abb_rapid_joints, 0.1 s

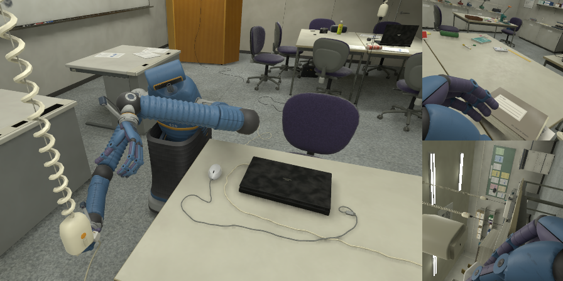R joints 81 5 -43 66 34 9 119, 1062 144 756, 16 81 56, 99 -15 -7, 11, tips 25 24 145, 13 62 143, 7 37 66, -9 36 58. L joints 141 36 -88 88 -133 90 -40, 1007 220 1036, 79 -22 -57, -26 -96 0, 92, tips 15 12 142, 23 -96 142, 6 -96 142, -10 -97 137. Torso joints 34. Camera 1554 717 1525, -82 -27 -51, -32 95 1
T_ROB_R: MoveAbsJ [80.6,5.4,-42.8,66.2,33.7,9.0,119.4], vmax, fine, tool0;
T_ROB_R: g_MoveTo 10.9;
T_ROB_R: Set_thumb [25.4,23.6,145.3];
T_ROB_R: Set_index [12.8,62.4,142.5];
T_ROB_R: Set_middle [7.3,36.7,65.9];
T_ROB_R: Set_ring [-8.6,35.6,58.0];
T_ROB_L: MoveAbsJ [141.1,36.3,-88.4,88.3,-132.8,90.4,-40.3], vmax, fine, tool0;
T_ROB_L: g_MoveTo 92.3;
T_ROB_L: Set_thumb [15.0,11.5,142.5];
T_ROB_L: Set_index [23.0,-95.7,142.4];
T_ROB_L: Set_middle [6.0,-95.8,142.2];
T_ROB_L: Set_ring [-10.2,-96.6,137.2];
Set_torso [34.4];

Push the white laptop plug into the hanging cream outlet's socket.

T_ROB_R: MoveAbsJ [82.8,4.6,-44.1,62.6,33.8,7.0,119.5], vmax, fine, tool0;
T_ROB_R: g_MoveTo 0.0;
T_ROB_R: Set_thumb [19.8,41.1,144.3];
T_ROB_R: Set_index [16.5,41.2,134.5];
T_ROB_R: Set_middle [6.5,37.4,66.6];
T_ROB_L: MoveAbsJ [139.5,35.1,-89.1,87.3,-134.0,89.5,-39.3], vmax, fine, tool0;
T_ROB_L: g_MoveTo 84.8;
T_ROB_L: Set_thumb [15.0,5.5,142.8];
T_ROB_L: Set_index [23.0,-94.6,142.5];
T_ROB_L: Set_middle [6.0,-95.7,142.2];
T_ROB_L: Set_ring [-10.2,-94.6,137.2];
